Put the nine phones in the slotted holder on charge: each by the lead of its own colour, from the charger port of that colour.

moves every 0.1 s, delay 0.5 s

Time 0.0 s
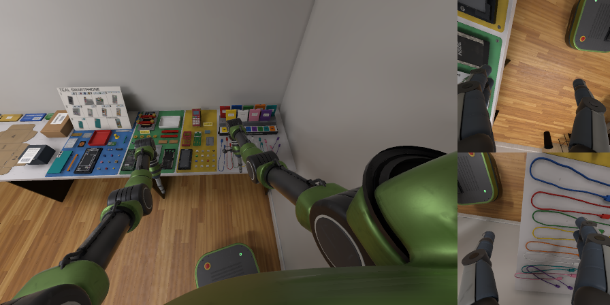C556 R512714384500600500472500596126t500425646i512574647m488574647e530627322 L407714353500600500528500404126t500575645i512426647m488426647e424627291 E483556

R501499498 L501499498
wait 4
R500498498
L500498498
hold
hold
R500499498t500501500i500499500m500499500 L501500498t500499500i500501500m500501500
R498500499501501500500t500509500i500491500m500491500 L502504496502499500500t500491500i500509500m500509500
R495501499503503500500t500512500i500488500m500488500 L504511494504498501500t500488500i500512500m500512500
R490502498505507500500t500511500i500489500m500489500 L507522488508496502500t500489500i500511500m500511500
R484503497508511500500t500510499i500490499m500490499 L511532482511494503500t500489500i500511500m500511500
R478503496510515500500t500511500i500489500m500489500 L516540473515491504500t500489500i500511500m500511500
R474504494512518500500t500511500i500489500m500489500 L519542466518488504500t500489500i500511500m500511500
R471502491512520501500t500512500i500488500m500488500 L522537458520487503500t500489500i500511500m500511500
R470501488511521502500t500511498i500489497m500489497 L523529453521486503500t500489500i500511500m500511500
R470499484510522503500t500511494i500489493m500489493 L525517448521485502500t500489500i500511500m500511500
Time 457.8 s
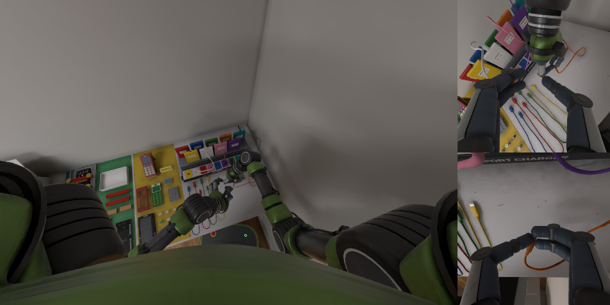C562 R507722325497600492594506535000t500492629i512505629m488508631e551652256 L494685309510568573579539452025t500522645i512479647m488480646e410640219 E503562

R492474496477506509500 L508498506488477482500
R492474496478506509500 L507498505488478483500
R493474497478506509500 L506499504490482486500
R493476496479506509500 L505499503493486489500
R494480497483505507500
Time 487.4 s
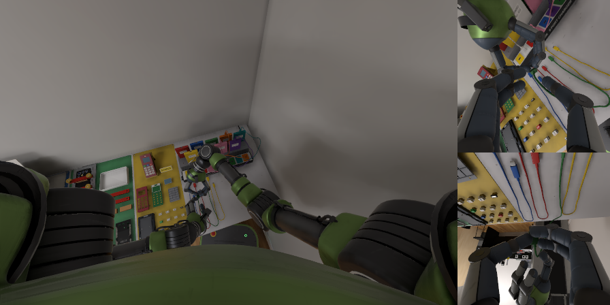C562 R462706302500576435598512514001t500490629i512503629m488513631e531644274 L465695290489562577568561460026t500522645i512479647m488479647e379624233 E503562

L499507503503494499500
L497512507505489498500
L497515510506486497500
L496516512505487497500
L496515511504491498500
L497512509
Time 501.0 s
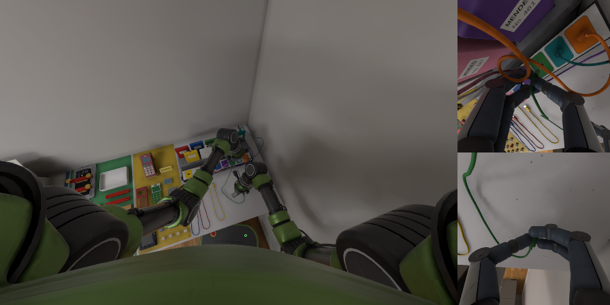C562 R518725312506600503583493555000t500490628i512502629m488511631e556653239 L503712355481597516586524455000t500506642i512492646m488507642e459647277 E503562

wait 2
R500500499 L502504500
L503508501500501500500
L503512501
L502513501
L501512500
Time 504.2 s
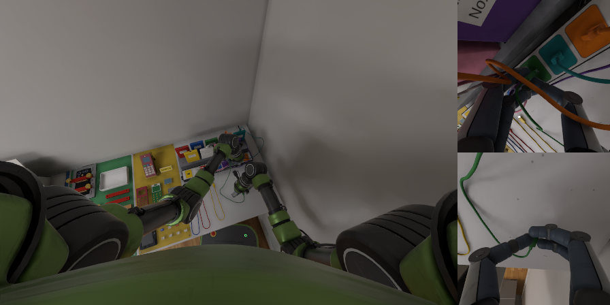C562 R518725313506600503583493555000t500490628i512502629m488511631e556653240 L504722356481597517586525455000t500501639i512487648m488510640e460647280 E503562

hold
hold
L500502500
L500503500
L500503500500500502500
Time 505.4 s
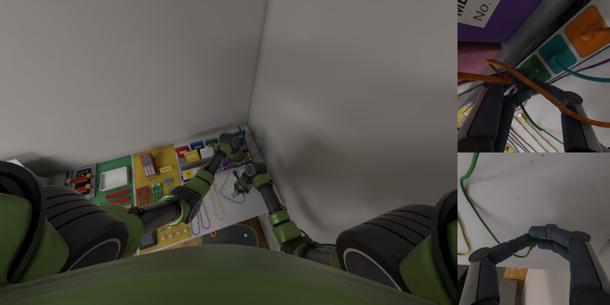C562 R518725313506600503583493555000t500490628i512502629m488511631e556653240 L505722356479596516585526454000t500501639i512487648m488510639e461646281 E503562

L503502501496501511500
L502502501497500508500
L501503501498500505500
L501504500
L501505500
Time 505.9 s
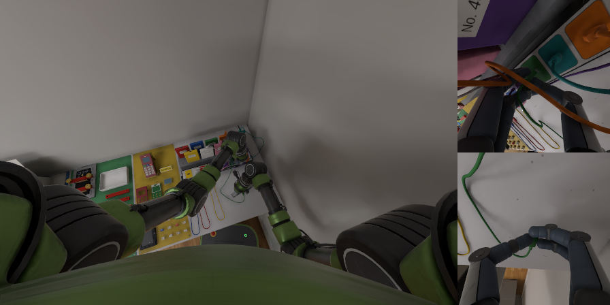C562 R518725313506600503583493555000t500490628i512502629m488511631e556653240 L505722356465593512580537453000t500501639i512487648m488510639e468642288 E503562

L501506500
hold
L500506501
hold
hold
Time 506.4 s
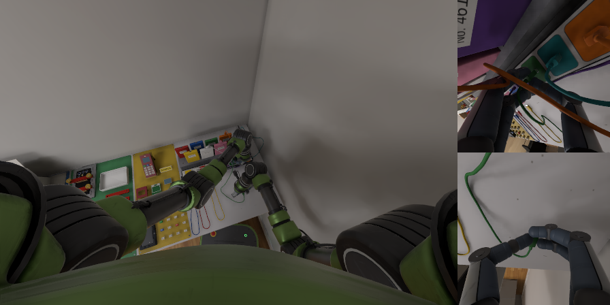C562 R518725313506600503583493555000t500490628i512502629m488511631e556653240 L506722356456589509577542452000t500501639i512487648m488510639e472639291 E503562

hold
hold
L499501501
L499498500
L498497500501500497500
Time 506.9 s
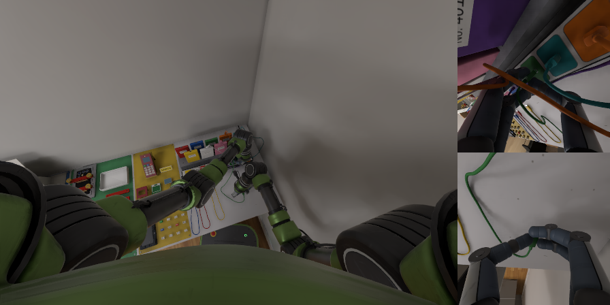C562 R518725313506600503583493555000t500490628i512502629m488511631e556653241 L506722357456589509577543452000t500500638i512486648m488510639e472639292 E503562

L498498499501500495500
L498498499502500495500
hold
hold
hold
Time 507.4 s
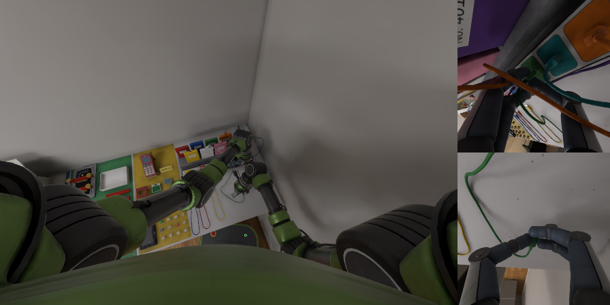C562 R518725313506600503583493555000t500490628i512502629m488511631e556653240 L506722356456589509577542452000t500500639i512487648m488510639e471639291 E503562

hold
L499500499500501499500
hold
L498502499
L499503499
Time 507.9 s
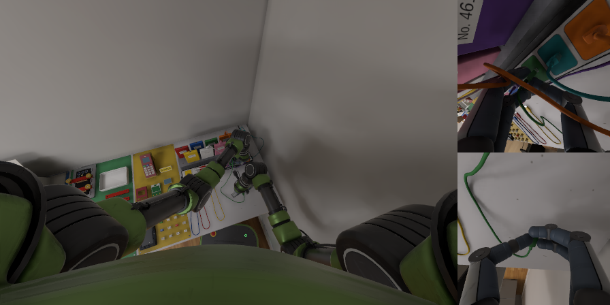C562 R518725312506600503583493555000t500490628i512502629m488511631e556653240 L506721356460591510579539452000t500501639i512487648m488510639e469641288 E503562

L499504499
L499505499
hold
hold
hold
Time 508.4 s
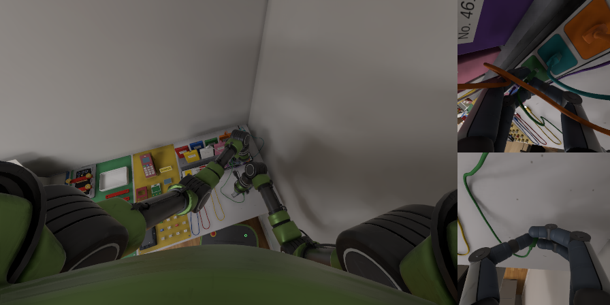C562 R518725312506600503583493555000t500490628i512502629m488511631e556653239 L505721356461592510579539452000t500501639i512487648m488510639e468641288 E503562

L499501499
L499498499
L499497498
hold
L500498498
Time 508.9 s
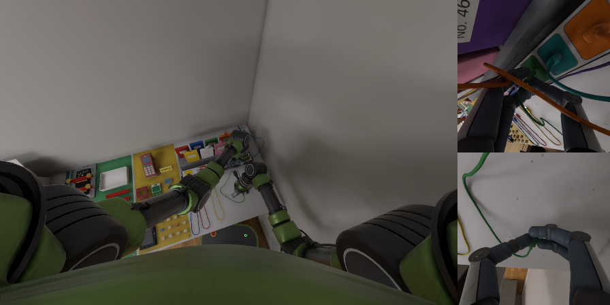C562 R518725312506600503583493555000t500490628i512502629m488511631e556653240 L505722356461592511579539452000t500500639i512487648m488510639e469641288 E503562

hold
hold
hold
hold
hold
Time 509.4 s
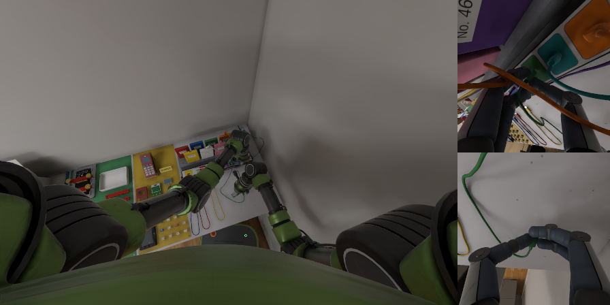C562 R518725312506600503583493555000t500490628i512502629m488511631e556653239 L505721355461592510578539452000t500501639i512487648m488510639e468642287 E503562

hold
hold
hold
hold
hold
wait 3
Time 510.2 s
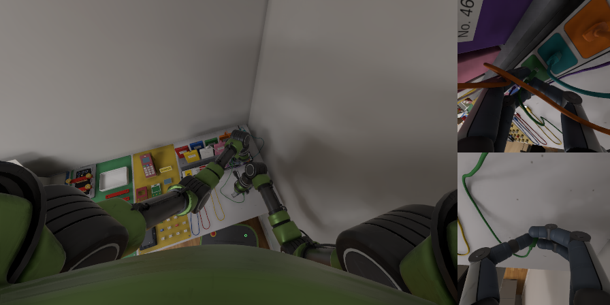C562 R518725312506600503583493555000t500490628i512502629m488511631e556653239 L505721355461592511578539452000t500501639i512487648m488510639e468642287 E503562

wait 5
L500500498
hold
L500501498
L500502498
L500503498
L500504498
L500505498
hold
hold
hold
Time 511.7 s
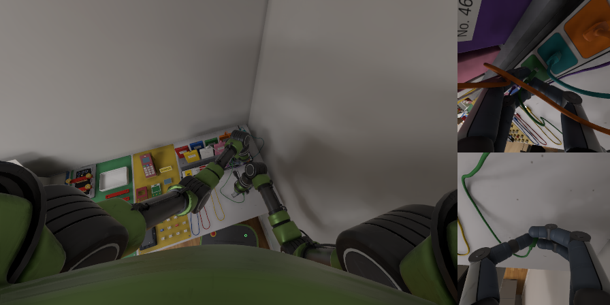C562 R518725312506600503583493555000t500490628i512502629m488511631e556653239 L505722355461592511578539452000t500500639i512487648m488510639e468642287 E503562

L499506498
L499507498
L499508499
L499509499
L499509499
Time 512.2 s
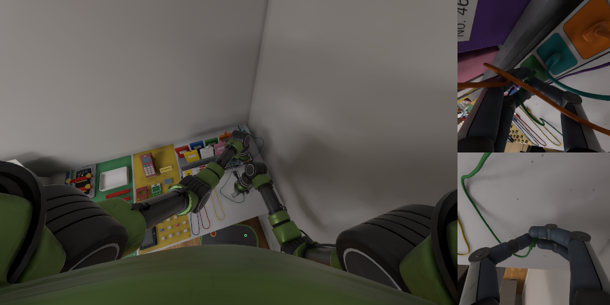C562 R518725312506600503583493555000t500490628i512502629m488511631e556653240 L506722355461591511578539452000t500500639i512487648m488510639e469641288 E503562

hold
hold
hold
L498510499
L498511499
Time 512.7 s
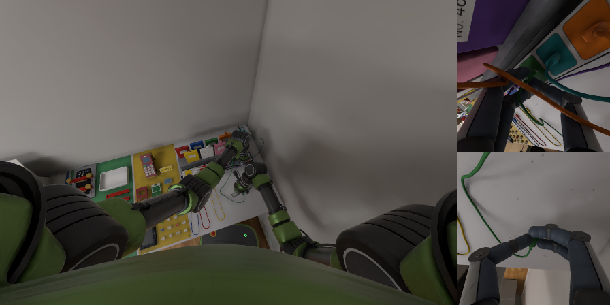C562 R518725313506600503583493555000t500490628i512502629m488511631e556653240 L506722356461591511578539452000t500499638i512486648m488510639e469641289 E503562

L498513499
L498513499
Lt500481487
L498510499
hold
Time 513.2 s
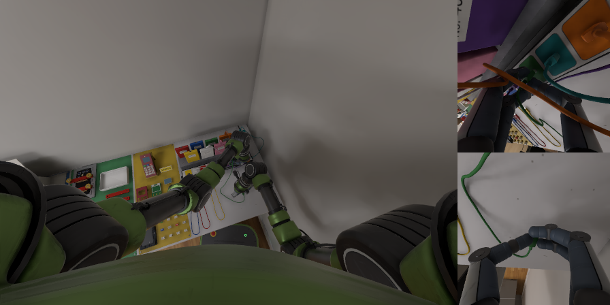C562 R518725313506600503583493555000t500490628i512502629m488511631e556653241 L506723356461591511578539452000t500499637i512485648m488510639e469641289 E503562

hold
hold
L498505499
L498500499t500482488i500535481m500513491
L498499500t500489494i500529486m500505497
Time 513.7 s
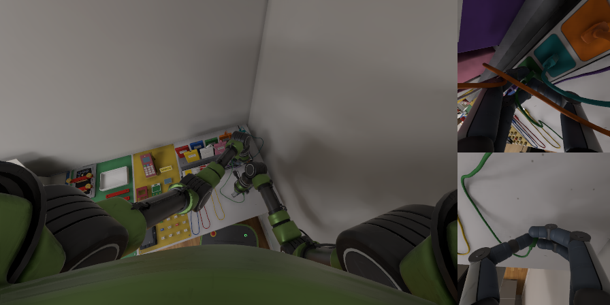C562 R518725313506600503583493555000t500490628i512502629m488511631e556653241 L506724356461591512578540452000t500498637i512485648m488510639e470641290 E503562

Lt500504503i500513494m500489504
Lt500515507i500501498m500477507
Lt500517508i500500499m500477507
Lt500515507i500500499
Lt500514506m500481506
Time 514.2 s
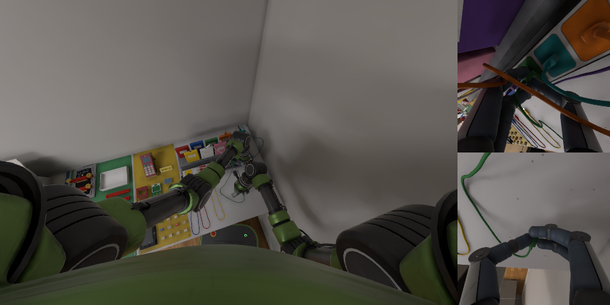C562 R518725313506600503583493555000t500490628i512502629m488511631e556653240 L506723356461591511578539452000t500499638i512485648m488510639e469641289 E503562

Li500502499
hold
Li500502499
Lt500510504i500502499
L499501498t500511504
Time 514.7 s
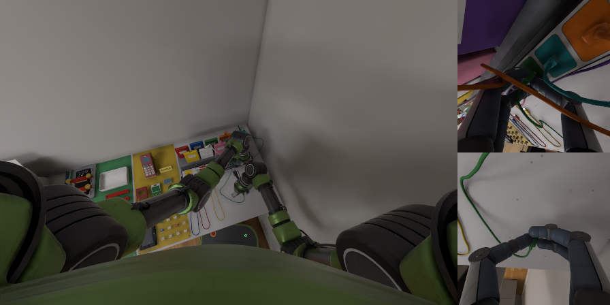C562 R518725312506600503583493555000t500490628i512502629m488511631e556653239 L506723355461592510578539452000t500503641i512484647m488503641e469641288 E503562

L498500499t500513504
L497499500t500514504
L496497500t500515504
L497497499501500498500t500514504i500499500
L498498499501501496500t500513504i500499501
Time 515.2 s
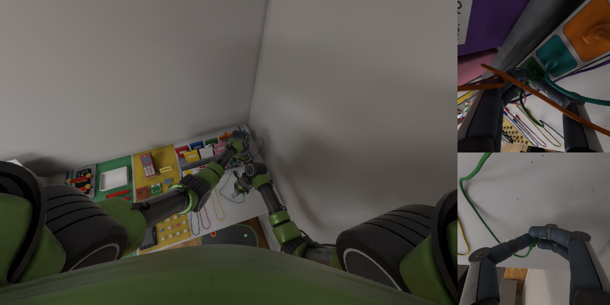C562 R518725312506600503583493555000t500490628i512502629m488511631e556653239 L506723356461592511579539452006t500509643i512486646m488486646e469641288 E503562

L498498498502501493500t500511504
L498498498503501490500t500499500i500502500m500502500
L498499498503501487500t500491497i500507498m500506498
L498498498504501485500t500486494i500509497m500509497
L498497499504502484500t500499500i500498501m500498501
